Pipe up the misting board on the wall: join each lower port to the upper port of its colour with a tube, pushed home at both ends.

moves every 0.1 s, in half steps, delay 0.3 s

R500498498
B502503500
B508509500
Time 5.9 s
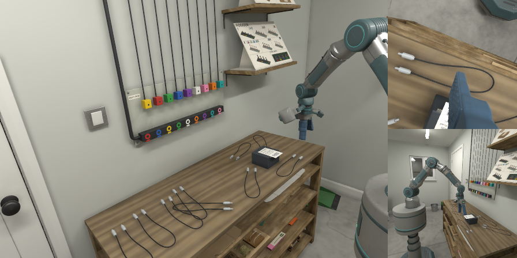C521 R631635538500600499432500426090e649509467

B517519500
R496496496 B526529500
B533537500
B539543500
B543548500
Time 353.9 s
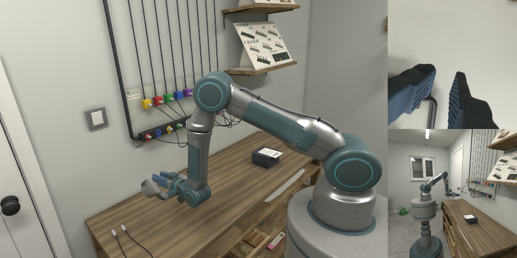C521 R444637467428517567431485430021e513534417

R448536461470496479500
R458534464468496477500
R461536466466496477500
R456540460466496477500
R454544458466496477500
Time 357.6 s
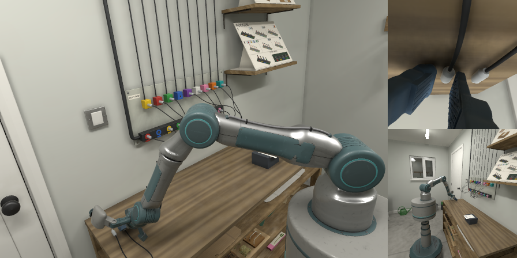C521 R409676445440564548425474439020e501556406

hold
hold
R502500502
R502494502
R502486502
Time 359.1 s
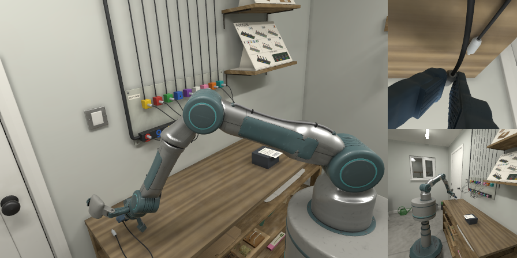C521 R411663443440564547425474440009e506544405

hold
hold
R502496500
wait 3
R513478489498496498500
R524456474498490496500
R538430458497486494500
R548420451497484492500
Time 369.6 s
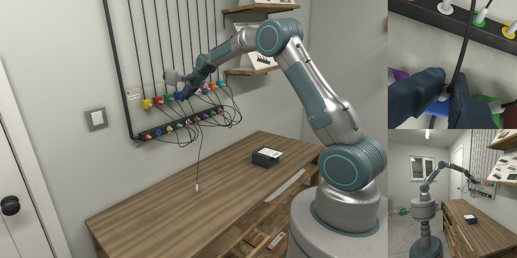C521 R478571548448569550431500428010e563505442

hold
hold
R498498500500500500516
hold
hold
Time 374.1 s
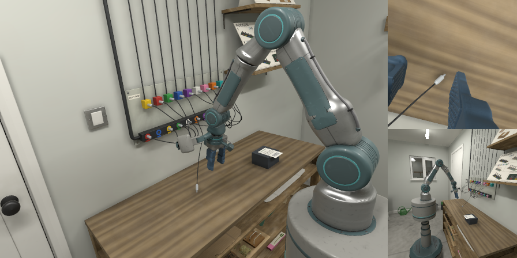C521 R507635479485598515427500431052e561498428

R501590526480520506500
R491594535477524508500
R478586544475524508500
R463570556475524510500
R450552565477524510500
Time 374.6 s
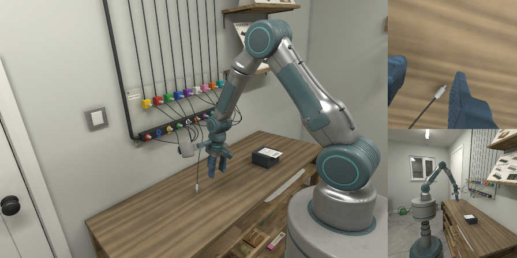C521 R507651483484599505420490441052e553510443

R439530572479524508500
R433512573479522508500
R443502558485516508500
R460498540490512505500
R480496518496506502500
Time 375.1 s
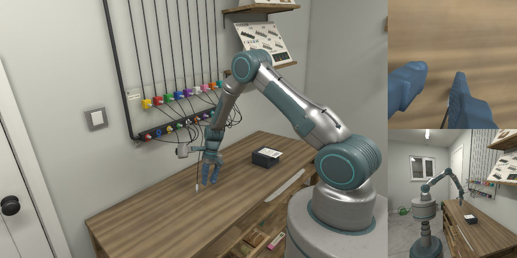C521 R495666499476596488411473464030e547531461

hold
R500496498
hold
hold
hold
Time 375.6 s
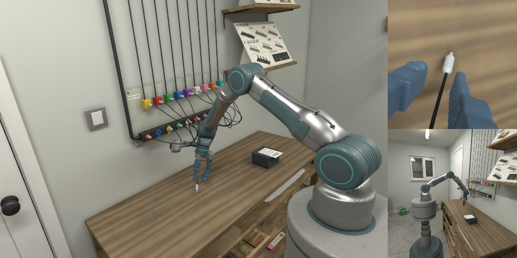C521 R488666507473595483409469473030e546536464

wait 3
R495512494502502502500
R491528493504502504500
R489540491504502504500
R489540493504502502500
R491532493
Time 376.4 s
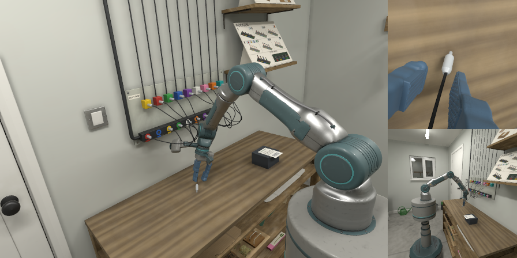C521 R487669506471594484409468473030e545538464

R493518495502500502500
hold
hold
hold
R502498498500500500470
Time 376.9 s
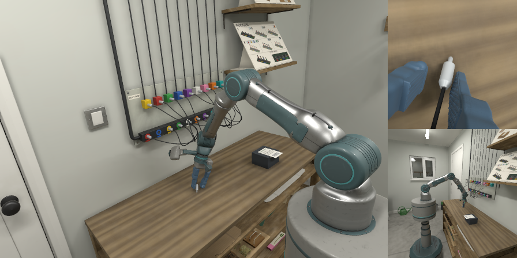C521 R485676505470594487410467473030e542542465

hold
hold
hold
hold
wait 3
R500494498
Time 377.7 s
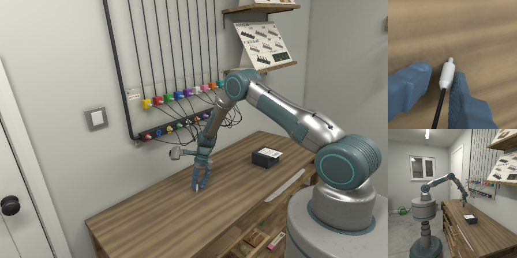C521 R485676505470594487410467473012e542542465

R500484500
R502472502
R502464504
R502464504
R500476504
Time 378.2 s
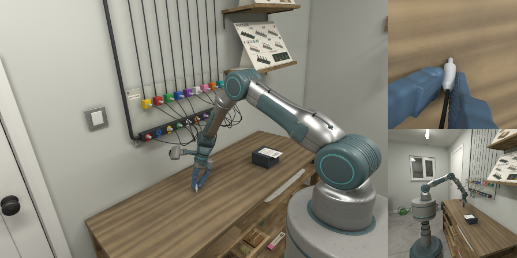C521 R485674505470594487410467473012e543540465

R502490500
hold
hold
R512482483508502497500
R525466467518504496500
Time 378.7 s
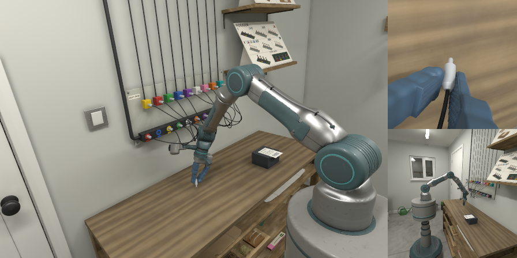C521 R485669506470594487410467473012e544538464

R537446448530504495500
R544438435536502495500
R548432433540502496500
R544434435540500498500
R537438444538498502500
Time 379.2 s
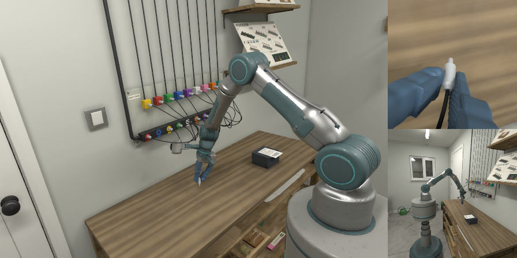C521 R492660498472596505408475470012e547521452

R528444453539496504500
R521450466539496508500
R514454475539496508500
R501456486537494510500
R491456493537494512500
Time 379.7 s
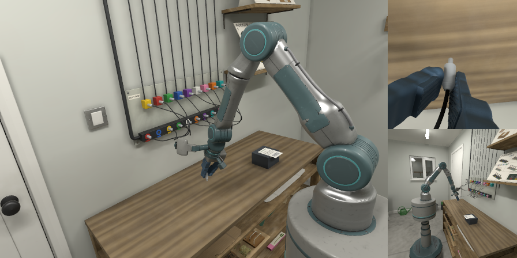C521 R500645485469588537409484461012e553504432

R480458502536494517500
R469460511536496519500
R458466520534496521500
R450470527534496523500
R443474536534496523500
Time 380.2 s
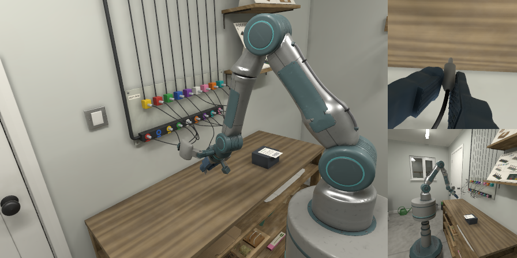C521 R497635484457567560413487452012e551502426

R438476542535496525500
R436476544533498527500
R440476542531498527500
R446476539531498527500
R449476537531498529500
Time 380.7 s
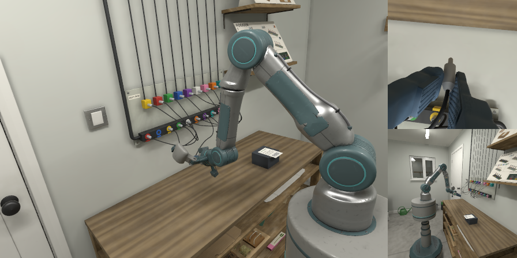C521 R481628493444537574418485445012e539513432

R455474534529498529500
R459472532529498529500
R461470530529498529500
R461468530529498529500
R463464530527498532500
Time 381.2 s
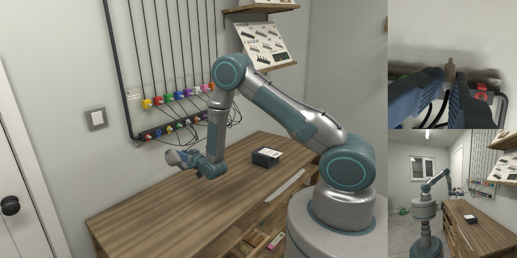C521 R468623503438503578423480439012e528529439

R467460529527498532500
R470456527527500532500
R474454523527500530500
R482454518527498530500
R487456515527498530500
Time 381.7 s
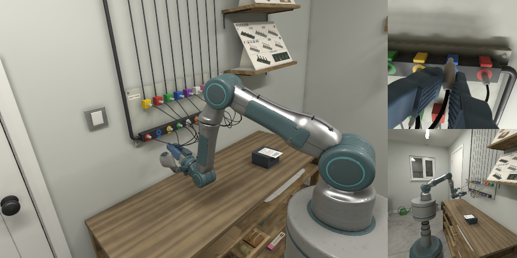C521 R458614511441468574430475433012e522545445

R493464513522500524500
R495474509516500517500
R498484502507500509500
hold
hold
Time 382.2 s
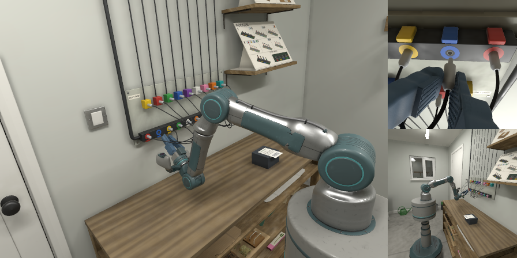C521 R454605515450442564436474427012e519556449

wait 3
R504496500
hold
R504496500
hold
hold
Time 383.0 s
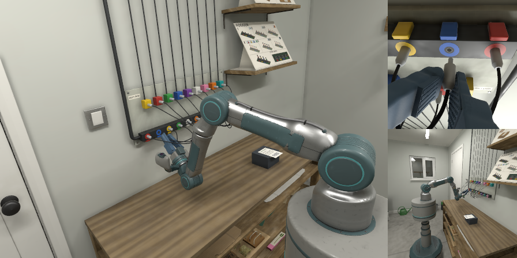C521 R454604515451441564437474427012e519557449

R499488508500498500500
R496480517
R490478523
R486486523
R484492522
R486496519
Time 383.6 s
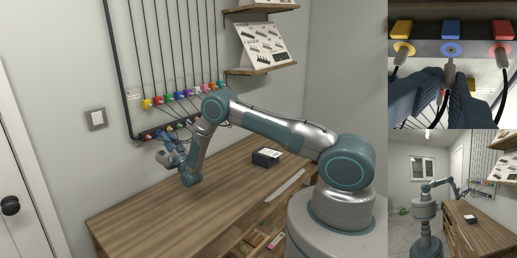C521 R453601518451440563437474427012e520556450

R487496515
R491496511500498498500
hold
hold
hold
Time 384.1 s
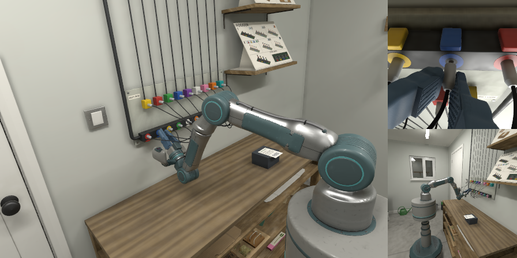C521 R449601522450441563437474427012e520558452

R493496509498506500500
R491496513498512498500
R486492517
R482488524
R481486528
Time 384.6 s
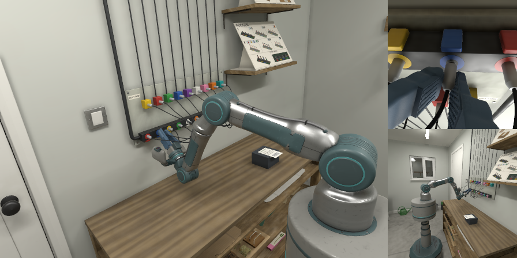C521 R449601522453441566434474430011e519558450

R479484530
R477484530
R479484528
R489490515
R498496504
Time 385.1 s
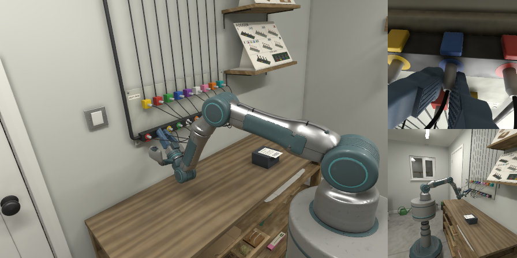C521 R448601523453442567432474431011e519559450

R502498502
hold
hold
R500498502498500500514
hold
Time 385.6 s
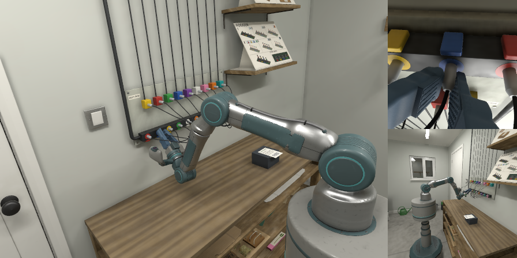C521 R448601523453441566433475430011e519558451

hold
hold
hold
R507498493
R511506485
R519524472496500496500
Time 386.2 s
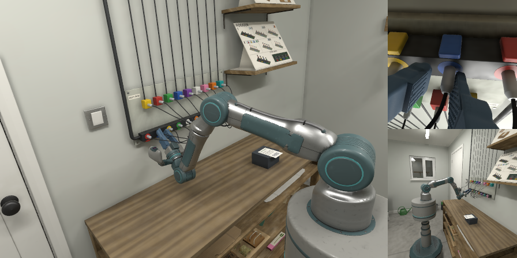C521 R447601523453442567433474430026e519558450

R526544459491500493504
R535558448489502487500
R543564442487504485500
R554562435488514481500
R564558430490524479500
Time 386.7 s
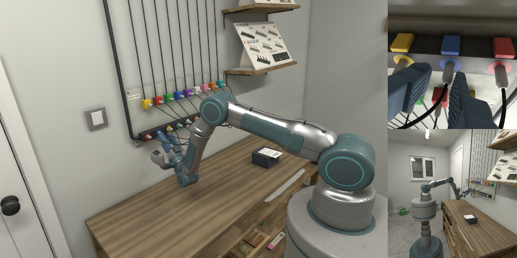C521 R452608517451447569432474432027e518557448

R569554425494528476500
R571554425494530476500
R573554425494530476500
R575554424492530479500
R575552424492530479500
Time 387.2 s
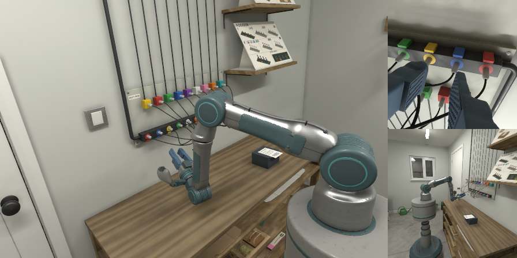C521 R466623499455462581418482445030e512555437

R568552431494530476500
R542546460494532475500
R513540493492532475500
R488526521492532477500
R472516539492532475540
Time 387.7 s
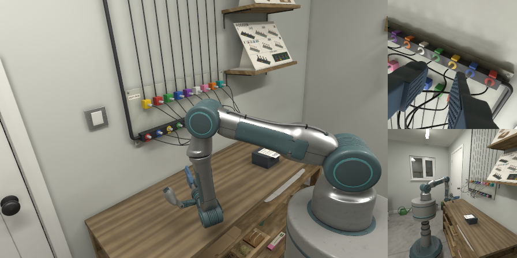C521 R484637481470475592405499468030e504559421

R459508554490532475540
R448504565490530475540
R439502574490528477540
R433500579492526477540
R444498566492522483521
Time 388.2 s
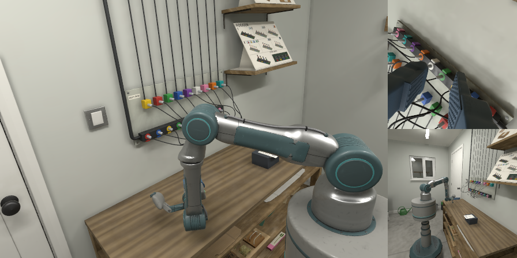C521 R477643490493486599402519496034e503560420

R462496546495514486500
R482496522
R495496509
hold
hold
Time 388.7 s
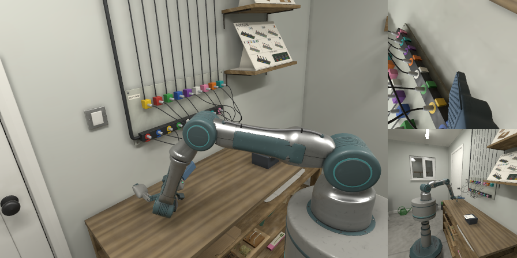C521 R464644505511491599408536514090e503568425

R504496500500500500500
hold
hold
hold
hold
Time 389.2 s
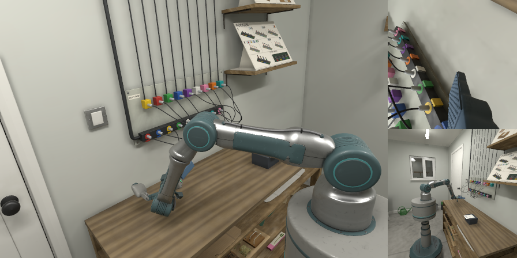C521 R463644506511491599408536513090e503568425

hold
hold
hold
hold
hold
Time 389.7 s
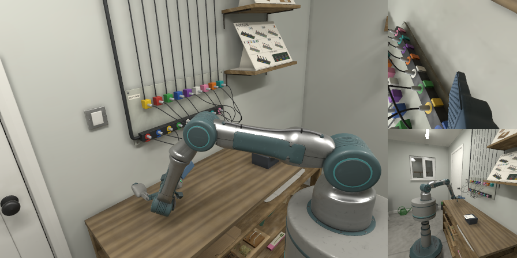C521 R463644506511491599408536513090e503568425

done
